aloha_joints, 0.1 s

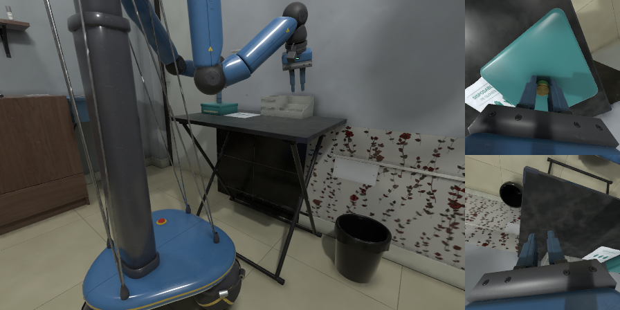R joints 37 -5 136 16 -113 -54, 381 -369 907, 38 3 -92, -41 90 -14, 22. L joints 2 30 72 -1 -101 -46, 617 234 815, 2 2 -100, 70 72 2, 25. Torso joints 636. Base. Camera -422 -715 922, 74 60 -31, 63 -78 0
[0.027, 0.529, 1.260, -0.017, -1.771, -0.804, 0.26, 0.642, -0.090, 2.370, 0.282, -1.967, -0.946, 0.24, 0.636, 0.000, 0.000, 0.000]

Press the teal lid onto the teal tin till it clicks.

[0.031, 0.542, 1.229, -0.008, -1.770, -0.805, 0.16, 0.643, -0.090, 2.370, 0.282, -1.967, -0.947, 0.24, 0.636, 0.000, 0.000, 0.000]
